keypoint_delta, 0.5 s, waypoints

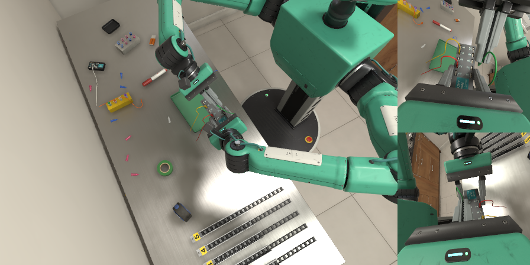R 30 700 376, 62 66 -43, -78 43 -46, 2. L 38 758 363, -21 51 83, 78 -43 46, 49. Base. Camera 988, -4 93 37, 100 4 0

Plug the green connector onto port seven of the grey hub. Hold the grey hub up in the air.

R499504499497501498504498503 L500500500492504496507496505 B500500500
